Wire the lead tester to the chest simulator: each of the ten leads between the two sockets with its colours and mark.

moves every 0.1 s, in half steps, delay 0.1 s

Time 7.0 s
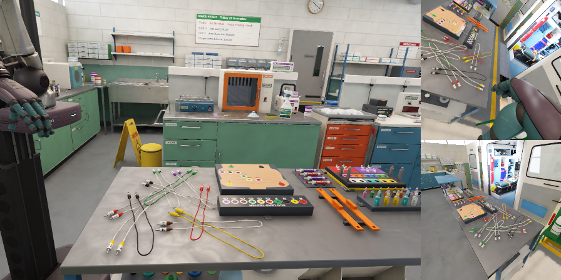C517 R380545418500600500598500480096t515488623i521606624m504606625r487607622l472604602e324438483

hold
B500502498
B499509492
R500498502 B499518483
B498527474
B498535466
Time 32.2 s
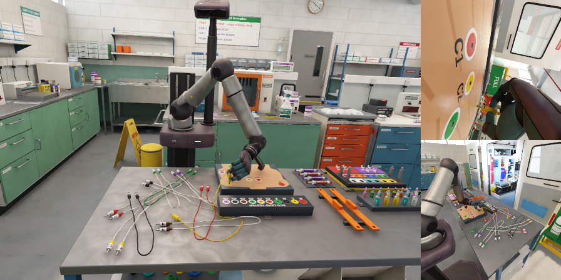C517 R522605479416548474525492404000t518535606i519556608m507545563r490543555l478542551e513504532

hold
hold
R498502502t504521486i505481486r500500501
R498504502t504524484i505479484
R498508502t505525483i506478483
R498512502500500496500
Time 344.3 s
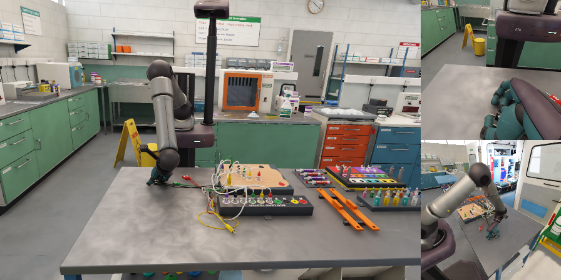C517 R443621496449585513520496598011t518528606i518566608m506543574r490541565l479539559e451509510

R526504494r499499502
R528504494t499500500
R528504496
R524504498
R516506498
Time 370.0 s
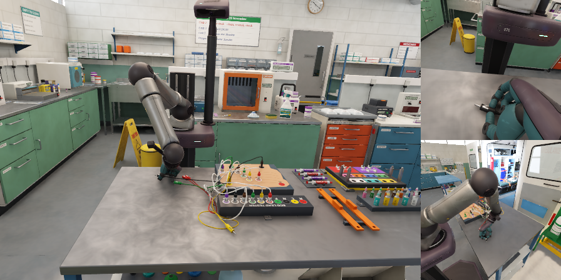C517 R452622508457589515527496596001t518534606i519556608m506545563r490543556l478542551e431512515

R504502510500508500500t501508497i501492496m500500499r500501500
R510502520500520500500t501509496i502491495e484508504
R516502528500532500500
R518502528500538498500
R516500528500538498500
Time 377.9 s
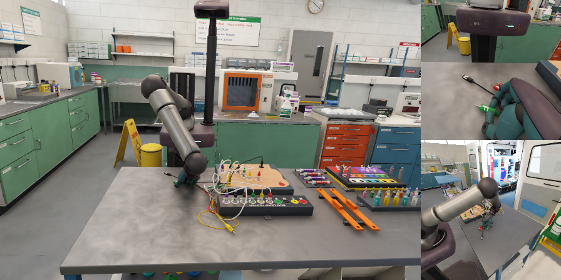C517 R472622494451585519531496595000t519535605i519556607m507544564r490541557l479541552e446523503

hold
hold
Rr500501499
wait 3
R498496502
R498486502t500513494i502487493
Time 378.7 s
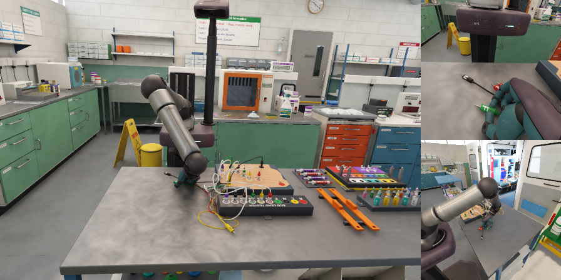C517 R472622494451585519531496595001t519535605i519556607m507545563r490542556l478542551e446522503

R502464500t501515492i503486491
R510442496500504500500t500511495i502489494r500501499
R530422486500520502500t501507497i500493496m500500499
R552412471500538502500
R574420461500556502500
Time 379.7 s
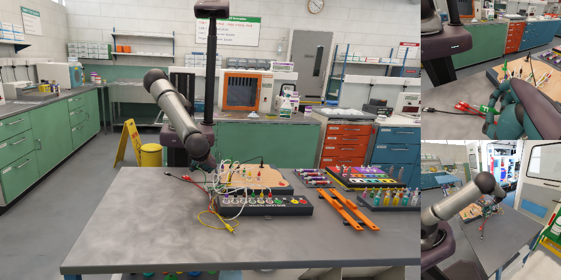C517 R493599484466584542575497566000t518535606i520555608m507545562r490543556l478542551e448517506

R568486463502574502500t502515491
R566488465502576502500
R564490467502576500500i503486490
R562492467500576500500
R562494467500574500500
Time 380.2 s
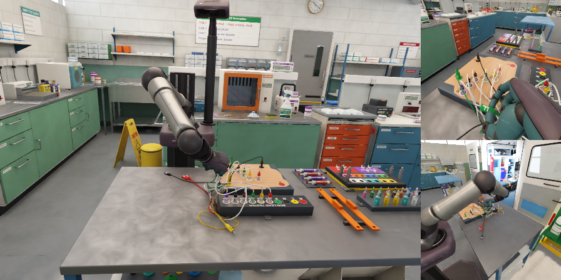C517 R512595476497582557600498509000t519535606i519555608m507545562r490543556l478542551e445514508

R562494469502574500500
R562496471502576500500
R562496471502576500500
R562496471500576500500
R562496471500574498500
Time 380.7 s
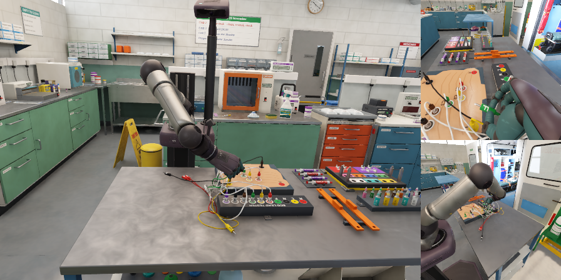C517 R528594468528581551588499453000t519535606i519555608m507545562r490543556l478542551e444506514

R564498473500574498500
R566498473502574498500
R570498473502572500500
R574498471500572500500
R582500469500572498500
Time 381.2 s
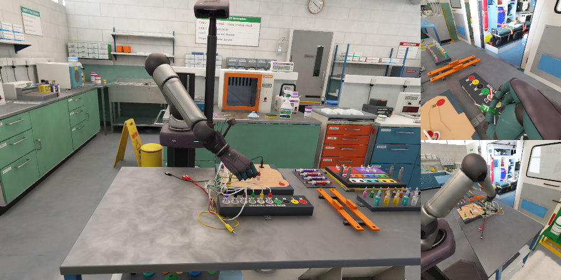C517 R543593462551580532554500416000t519535606i519555608m507545562r490543556l478542551e449501516

R588500467500572498500
R594502465500568498500
R596502465498560500500e644496508
R588502467498548500500
R576504471498536500500
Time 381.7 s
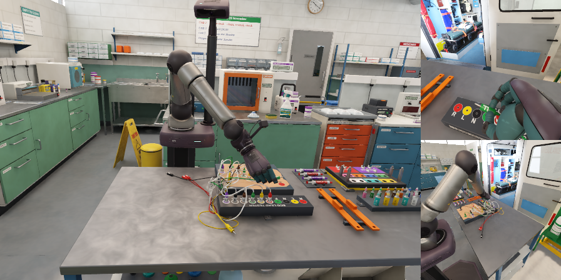C517 R564594453561579503504500400000t519535606i519555608m507545562r490543556l478542551e472498518

R560504475498522500500
R544504481500510502500t501513493i503487492
R518500490500500512500t501508496i502491495l500500499
R496496496502494522500t500506497i501493496
R484492502502490536500
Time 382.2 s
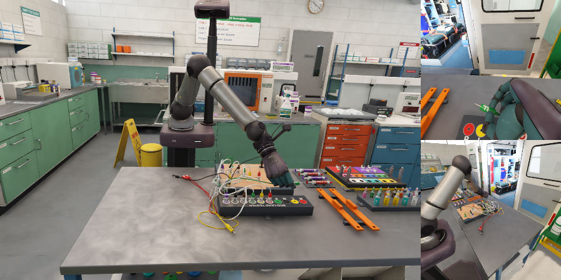C517 R577595447559580493487500401000t519535606i519555608m507545562r490543556l478542551e489501519

R482490504503486548500
R482494508505482558500t501507497
R482496508505480566500
R484498508503478568500
R486498508501478570500t501508496l500500501
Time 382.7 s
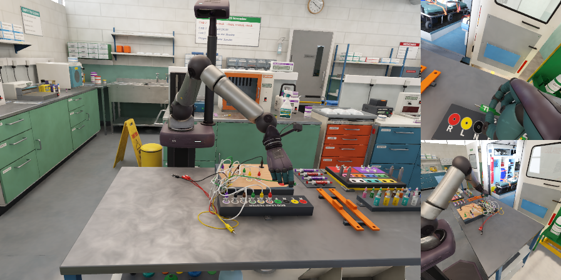C517 R572594447526596498498499400000t519535606i519555608m507545562r490543555l478542550e490503518

R488500508497478568500t501509495i502491494
R488502506493480568500t501507497i502493496
R486504506491480568500
R486506508489480568500
R486508508487480566500i500493496l501500500
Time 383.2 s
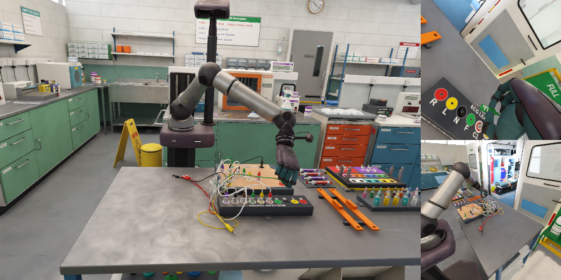C517 R567595448474596495515499401001t519535606i520555608m507545562r490543555l478542551e502509518

R486512510487480562500t500508496i500492495
R488518510487484556500t500507497i500493496
R490520508487486546500
R492520506488490536500t501507497
R494518504490492526500
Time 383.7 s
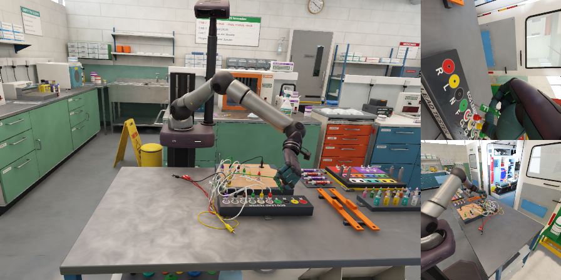C517 R563598449436574479530499405000t519535606i519555608m507545562r490543555l478542551e515517522

R496512502494494516500
hold
hold
hold
R500504502498502512500
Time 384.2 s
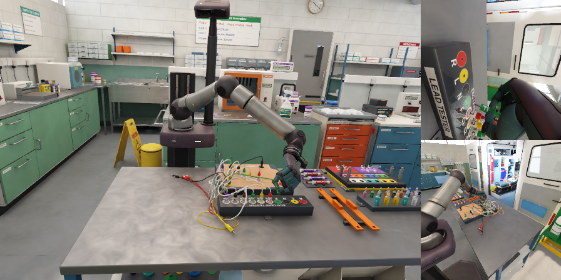C517 R563600449428564473534498406000t519535606i519555608m507545562r490543555l478542551e519520523

R500508500496502524500
R502514498496500532500
R500512498496500530500
R500512498496500520500
R498510500
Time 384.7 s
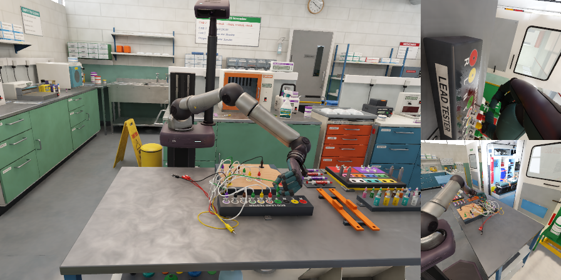C517 R563602448417548472533502406000t519535606i519555608m507545562r490543555l478542551e526530524

R498510502
R498508502
R498508502
R498506502
hold
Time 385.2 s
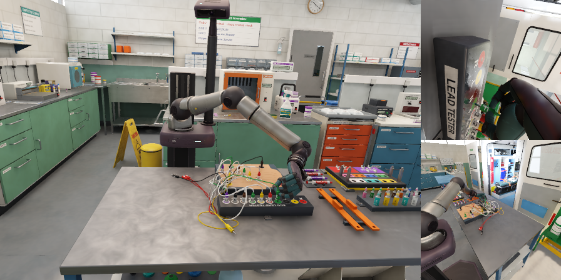C517 R563604448417547472533502406000t519535606i519555608m507545562r490543555l478542551e526532524

hold
hold
R502500504t501510495i502491494m500500501
R506502506t501512494i502490493
R506504508i502489493
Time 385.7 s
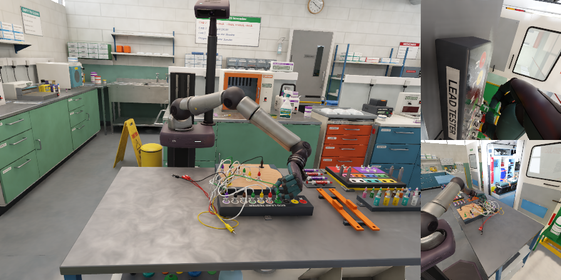C517 R563604448417548472533502406000t519535606i519555608m507545563r490543555l478542551e526532524

R502506506t501514493i502487492
R500508506t502516492i502484490
R498510506t503518490i501481486
R498512506502500496500t504520488i503479484
R496514506504500492500t505522486i505478483
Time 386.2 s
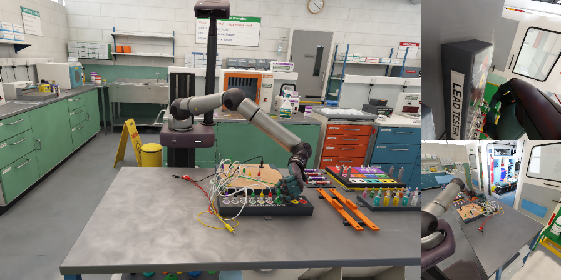C517 R564605449417548472533502406000t517536606i519556609m507545563r490543555l478542551e527533525

R496518506504500490500t505524484i506477481
R496518506504500490500
R498522506
R498524506
R498524506
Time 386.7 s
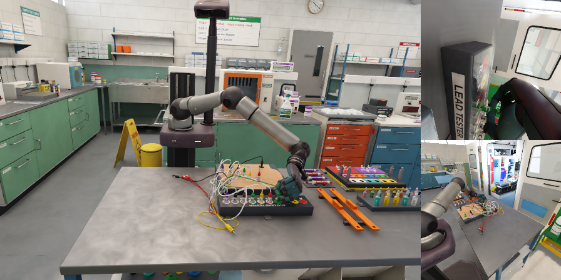C517 R564607449420553472533501406000t516536606i518556609m507545563r490543555l478542551e526532524

Rt505523484
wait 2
R498508502t504520487i505479484m500500499
R498502500t504516491i504483488l500500499
R498496500t503511494i503487492
R498492500t502508496i502490494
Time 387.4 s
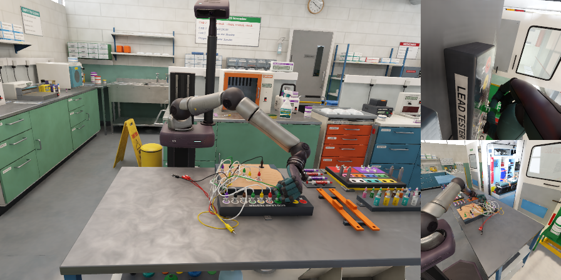C517 R564608449420553473533502406000t516536606i518556609m507545562r490543555l478542550e526533523

R498492502502500500500t502507497i502492495
Rt501506497i501493496l500500501
Rt501503498i501495497
Rt500502499i501496498m500500502r500499502l501499502
Rt500503499m500499503r500499503l501499502
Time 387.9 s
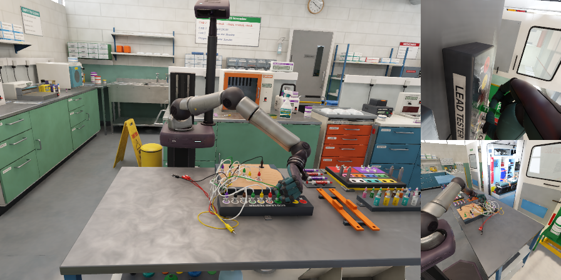C517 R564608449420553473533503406001t518535606i518556609m507545562r490543555l478542551e526532523

Rt500502499i501497498r500499502
R500494502t500501499i500499499m500500499r500500499l500501500
R502488504t500499500i499501500l500500499
R514470508t500497500i499503500m500501498l500500499
R524450514500498498500t500495500i499505500r500501499l500500499e510486516
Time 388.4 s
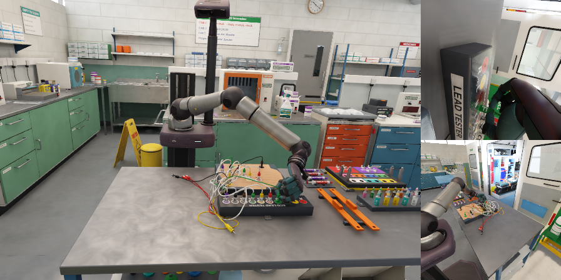C517 R564606449420553473533502406002t518534606i518557609m507545563r490542557l478541552e526532523

R516434520502492496500t500493500i499510499m500499504r500499504l500500502e494452518
R500424526502486492500t499497500i499507499m500498507r500499504l500499503
R474434530504482488500t500499500m499499508r500497504
R460452532504480486500m499500506r500499505l501498505
R448470535506478486500m500500505r500499505l501500503
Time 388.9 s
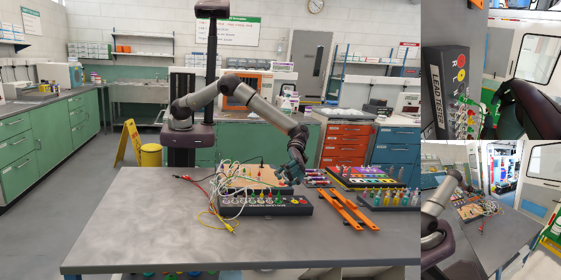C517 R565593453425558467541502409011t517528606i517566608m506543570r490541560l478540554e521518527

R442480537508474486500m500500503l500501503
R439486541510470484500r500500502l500500502
R435488543510468482500r500500501
R431490543514462480500r500500501l501499502
R425490545516458478500
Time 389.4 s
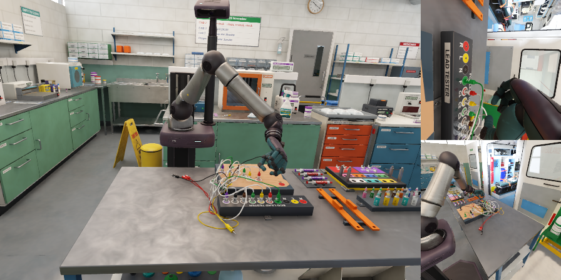C517 R552589462444570455563501423011t518528606i517566608m506543574r490540566l478539559e498493532

R423492545520454478500
R425494545522454480500
R429496543524454482500
R433496541526454484500
R434498537526454486500
